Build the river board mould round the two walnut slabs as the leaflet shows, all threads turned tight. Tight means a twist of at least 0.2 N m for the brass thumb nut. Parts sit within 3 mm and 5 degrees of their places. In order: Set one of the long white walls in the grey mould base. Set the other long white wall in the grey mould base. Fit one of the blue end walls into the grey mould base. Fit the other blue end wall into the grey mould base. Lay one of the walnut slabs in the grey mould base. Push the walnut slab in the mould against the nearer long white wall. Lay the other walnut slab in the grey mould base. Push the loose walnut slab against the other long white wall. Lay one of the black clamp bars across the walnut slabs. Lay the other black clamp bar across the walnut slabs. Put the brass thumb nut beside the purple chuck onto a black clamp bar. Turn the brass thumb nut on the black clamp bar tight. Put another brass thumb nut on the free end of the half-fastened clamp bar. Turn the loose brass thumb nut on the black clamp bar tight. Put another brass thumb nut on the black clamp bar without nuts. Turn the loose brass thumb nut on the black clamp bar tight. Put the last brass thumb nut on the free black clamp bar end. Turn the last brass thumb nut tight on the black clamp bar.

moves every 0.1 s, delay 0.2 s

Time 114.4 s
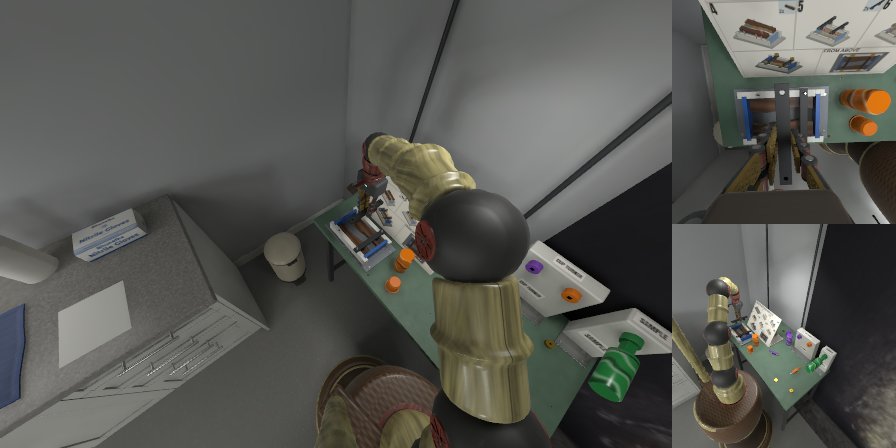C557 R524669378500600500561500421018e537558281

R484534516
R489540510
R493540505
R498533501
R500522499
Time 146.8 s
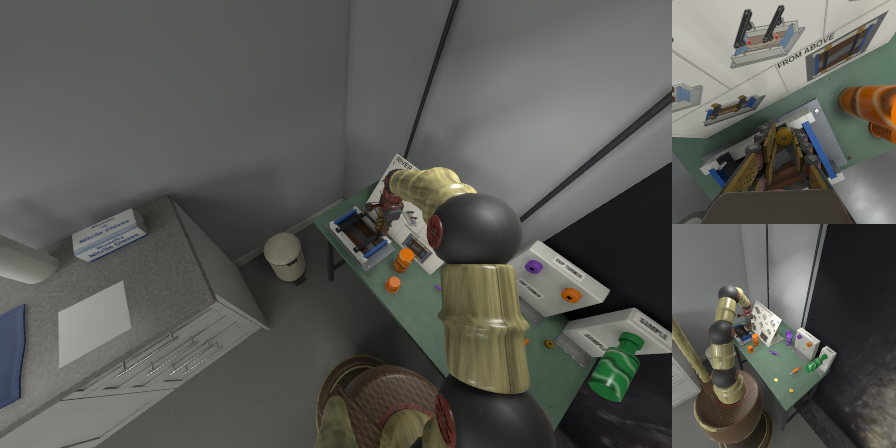C557 R547697373500600501498501400025e546566286

R499497499500562500500
R499497499500562500500
R500497499500558500510
R500497499500538500509
hold
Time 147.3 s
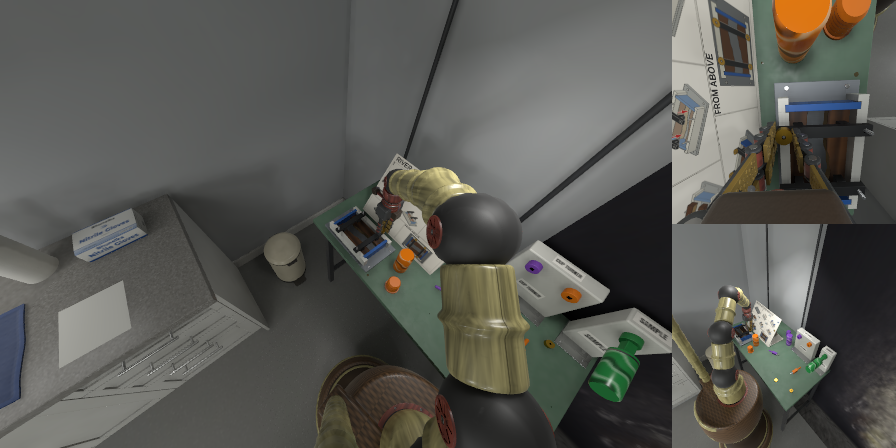C557 R547697373500600501409501458025e546566286

hold
R500497500
hold
R500499498500496500500
R500498498500478500500
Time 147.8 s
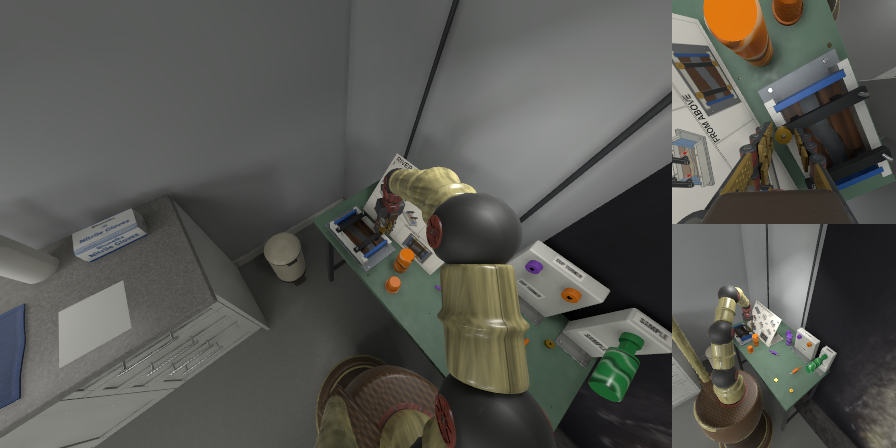C557 R547697373500600501402500480034e547566287

R500498498500459500500
R500498498500448500500
R500498498500446500500
R500498498500445500500
R500498499500445500500
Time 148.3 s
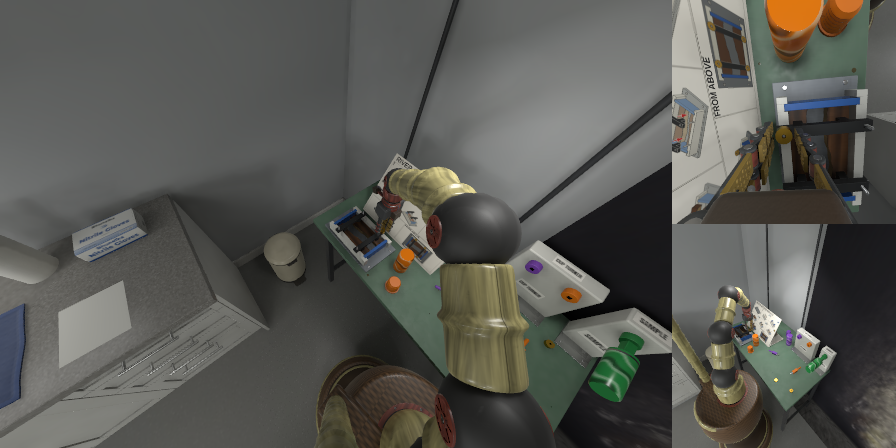C557 R547697373500600501430501428034e547566286

R500498498500445500500
R500498498500446500500
R500498498500446500500
R501498499500446500500
R501498499500445500500
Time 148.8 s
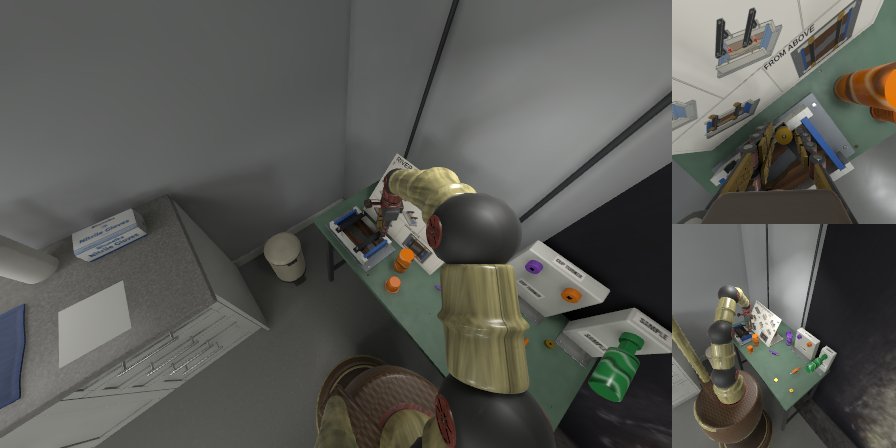C557 R547697373500600501521501402034e546566286

R500498499500445500500
R500498498500446500500
R500498498500446500500
R500498499500445500500
R500498499500449500466
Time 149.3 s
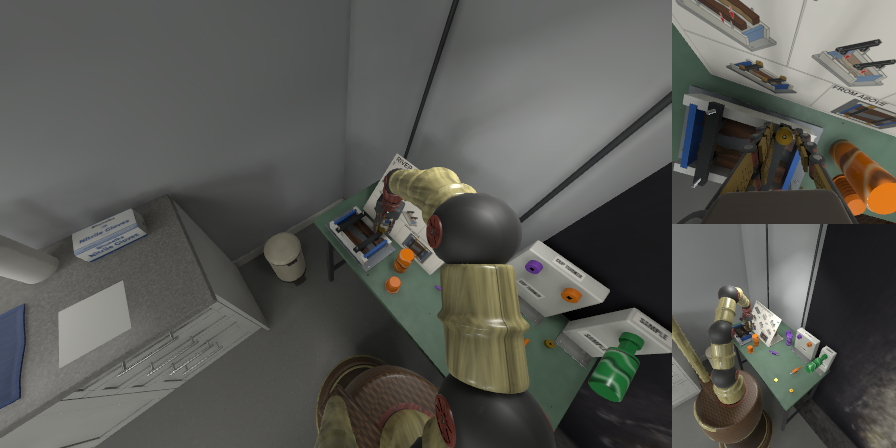C557 R547697373500600501593500464034e547566286

R500498499500468500500
R500498498500488500500
R500498498500498500500
hold
hold
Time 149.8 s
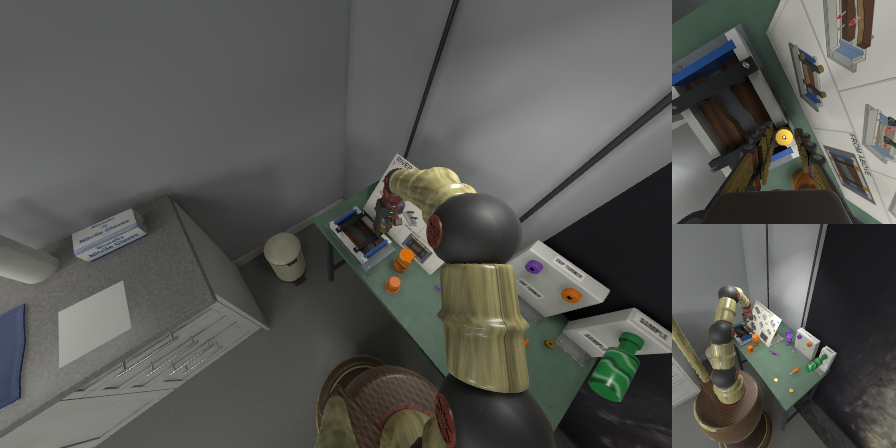C557 R547697373500600501598500522034e547566286

hold
hold
hold
hold
hold
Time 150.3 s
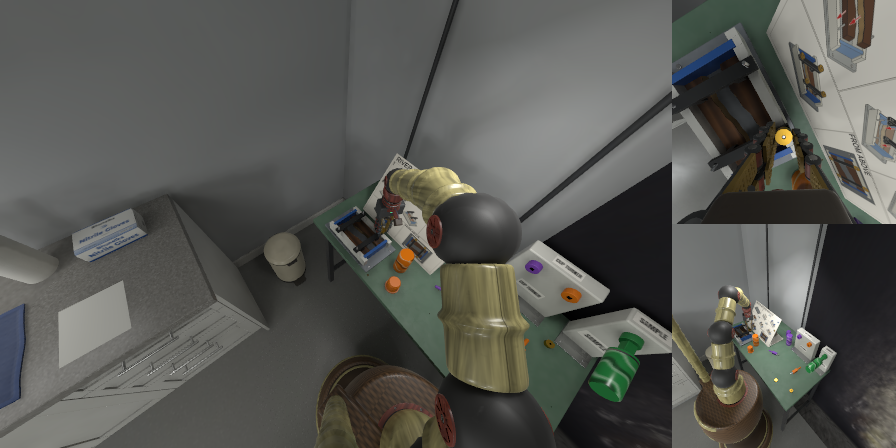C557 R547697373500600501598500522025e547566286

hold
hold
hold
R500498499500523500500
R500498498500547500500
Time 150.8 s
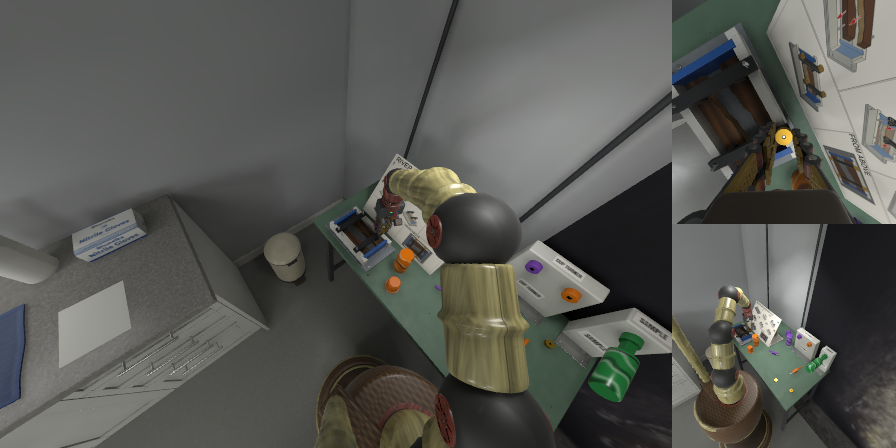C557 R547697373500600501598500522025e546566286

R500498498500558500500
R500498498500558500500
R499498499500558500500
R499498499500558500500
R499498499500559500500
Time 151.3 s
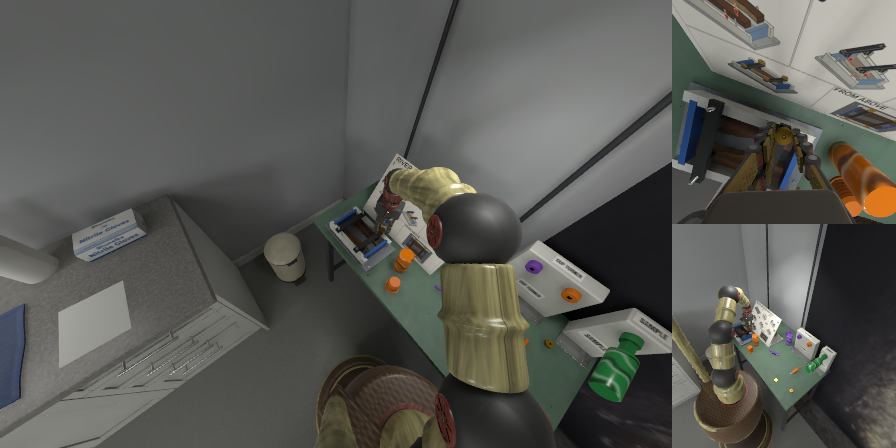C557 R547697373500600501567501426025e547566287

R499498499500559500500
R499498499500559500500
R500498499500559500500
R500498499501560500500
R500498499501560500500
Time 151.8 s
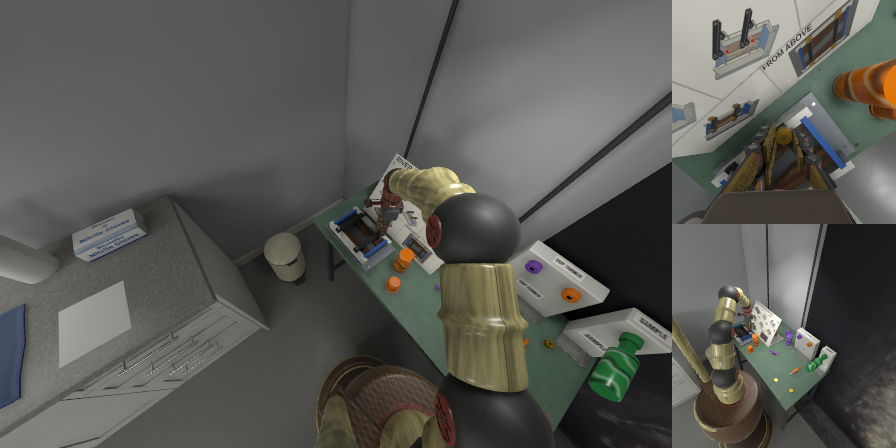C557 R547697373500600500479500402025e547566287

R500497499500559500500
R500497499500555500500
R500498499500536500500
hold
hold
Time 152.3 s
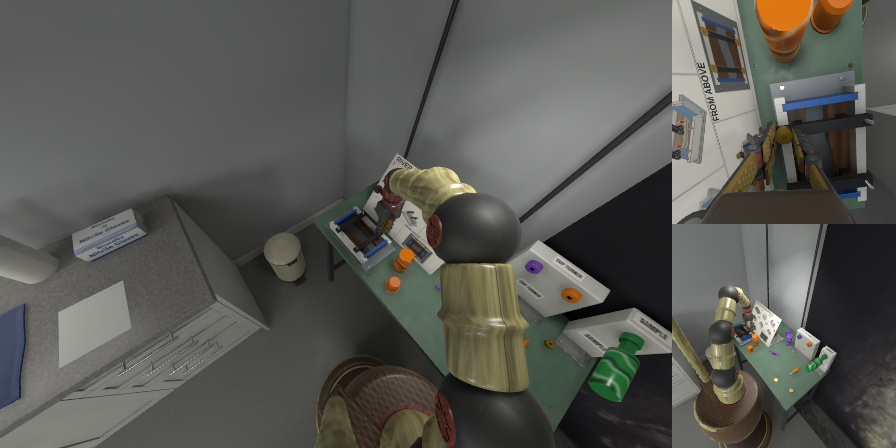C557 R547697373500600500409500458025e547566287

R500498499500501500500
hold
hold
R500498499501501500514
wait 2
R500498499500500500500
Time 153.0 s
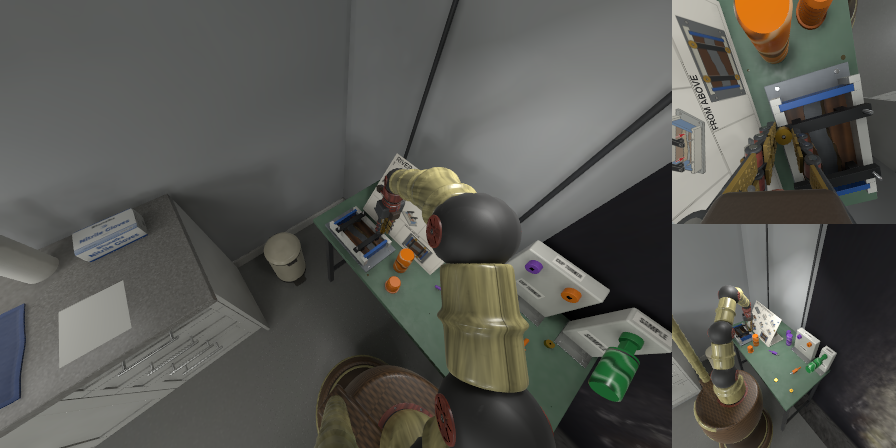C557 R547697373500600501408500461025e547566287

hold
hold
R500498498
hold
hold
